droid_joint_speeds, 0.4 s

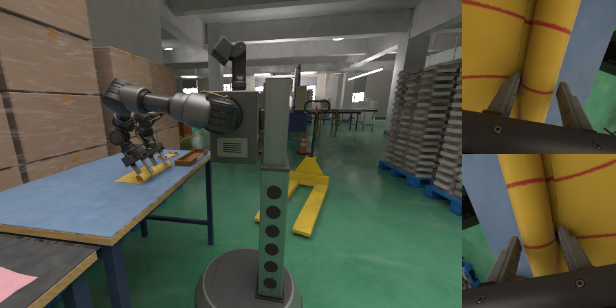R joints 100 5 -120 72 -69 48 69, 494 -77 830, -49 13 -86, 87 -1 -50, 50. L joints 103 1 -128 72 -59 54 74, 496 60 830, -49 -11 -86, -87 2 50, 50. Torso joints 631. Base. Camera -108 933 1156, 20 -95 -23, -98 -20 -1

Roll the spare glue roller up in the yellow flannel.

[0.08, 0.06, 0.08, 0.11, 0.04, -0.25, 0.09, 0.54, 0.08, 0.05, 0.07, 0.08, 0.03, -0.23, 0.05, 0.55, -0.001, 0.000, 0.000, 0.000]
